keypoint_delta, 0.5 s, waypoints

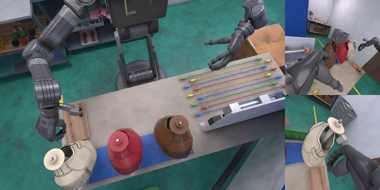R -347 703 133, 0 100 6, -41 5 -91, 14, tips 15 32 125, 24 60 126, 6 61 126, -10 43 56, -22 42 51. L 267 614 438, -85 53 -3, 1 7 100, 96, tips 16 12 123, 21 -102 125, 3 -106 126, -13 -107 122, -27 -102 104. Base. Camera 993, -2 92 38, 100 2 0

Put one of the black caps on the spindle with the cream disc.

R523372418495501477512498499t501511497i499493497m500496499r500500500l500500500 L500500500501500499501500499t500499500i500497499m500500500r500501500l499497498
